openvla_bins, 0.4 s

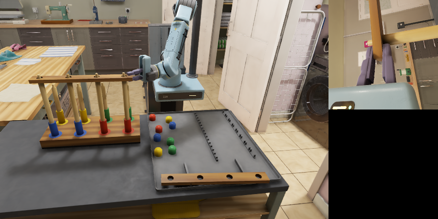R -135 -126 880, -78 29 -55, -3 87 50, 13. Base. Camera 1478, 1 -87 -49

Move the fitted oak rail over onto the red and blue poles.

128 138 134 128 128 128 0 128 128 128
